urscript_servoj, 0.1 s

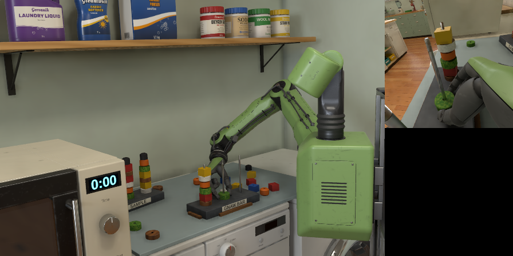R joints -31 122 105 57 120, 382 -247 55, -50 45 -74, 67 74 0, 21, tips 15 21 124, 15 69 126, 7 45 63, -10 43 56. Torso joints 525. Base. Camera 82 1069 508, 28 -94 -17, -96 -28 -5
servoj([-0.5474, 2.1320, 1.8322, 0.9918, 2.0995])
rq_move(200)
set_thumb([0.015, 0.021, 0.124])
set_index([0.015, 0.069, 0.126])
set_middle([0.007, 0.045, 0.063])
set_ring([-0.010, 0.043, 0.056])
set_torso([0.525])
set_base([0.000, 0.000, 0.0000])

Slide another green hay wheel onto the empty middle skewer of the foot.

servoj([-0.5152, 2.1424, 1.8313, 1.0206, 2.1205])
rq_move(187)
set_thumb([0.015, 0.016, 0.124])
set_index([0.015, 0.075, 0.126])
set_middle([0.007, 0.044, 0.065])
set_ring([-0.010, 0.042, 0.057])
set_base([0.000, 0.000, -0.0003])
